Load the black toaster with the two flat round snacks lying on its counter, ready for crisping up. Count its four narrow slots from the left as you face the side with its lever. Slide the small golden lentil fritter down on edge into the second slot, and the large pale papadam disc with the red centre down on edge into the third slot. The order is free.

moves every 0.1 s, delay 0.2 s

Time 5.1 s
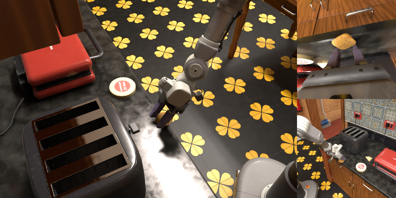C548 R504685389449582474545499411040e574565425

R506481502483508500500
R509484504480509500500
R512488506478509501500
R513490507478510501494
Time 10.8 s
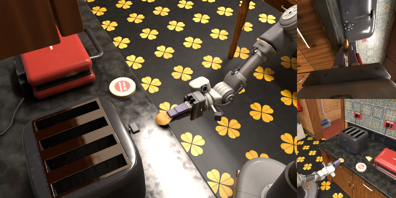C548 R514684394411500454500400500014e622627450

R484461490516490497500
R481460488518488497500
R481460487519487497497
R482460487519488496500
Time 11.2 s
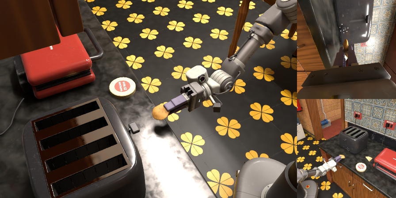C548 R510671392416510447498401484014e613606455

R482461488520488496500
R482461487520488496500
R482461486520488497500
R483461485519488496500
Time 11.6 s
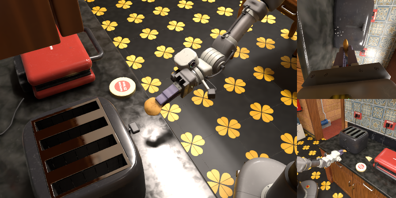C548 R504659388424525440497407464014e605590455

R484461484519488496500
R483461484519488496500
R483461483520487496500
R483461482520487496500
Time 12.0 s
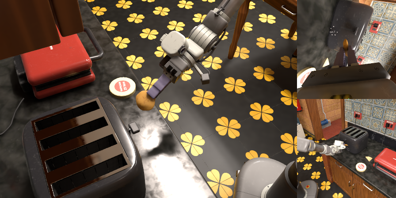C548 R498645383434543438500418443013e594563445

R484461480520488497500
R484462479520488497500
R484463478520488496500
R483465475520488496500
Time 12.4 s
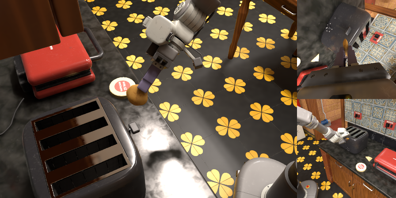C548 R492632377446560441507434426013e584538423

R483468472520488496500
R483473470520488496500
R482478468520488496500
R480486465520488497500
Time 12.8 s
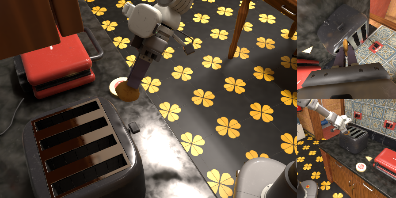C548 R486620368457575450517452414013e580526398

R479494464520488497500
R479503463521488497500
R478510464520489496500
R478517465519489497500
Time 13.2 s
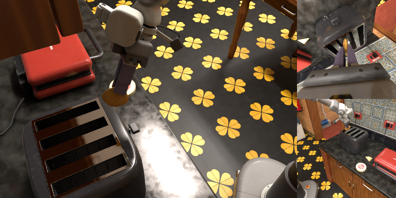C548 R480614356467587464529473408013e575526379

R477522468517490497500
R480524473514492498500
R484523478510494499500
R490518487
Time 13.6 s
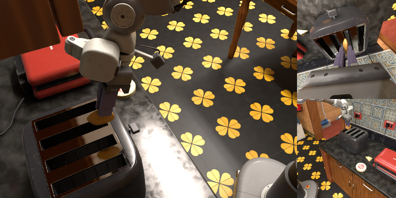C548 R472618344475595481541492409013e568538363

R495511494
hold
R500502500500500500500
hold
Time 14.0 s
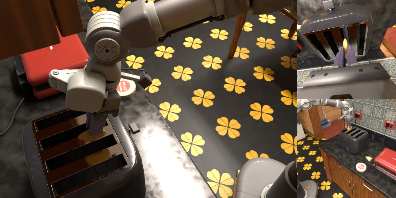C548 R468625338477597488545500411013e563550357

hold
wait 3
R500502500
R499506500
R498513500
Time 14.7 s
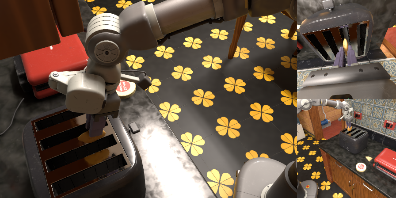C548 R467625338477597488545500411013e563550357

R498518501
R499523501
R500525500
R500523500
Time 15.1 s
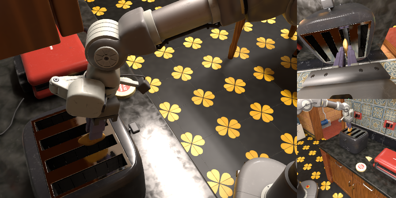C548 R467630338477597488545500411013e561554357

R500520500
R500514500
R500508500
hold
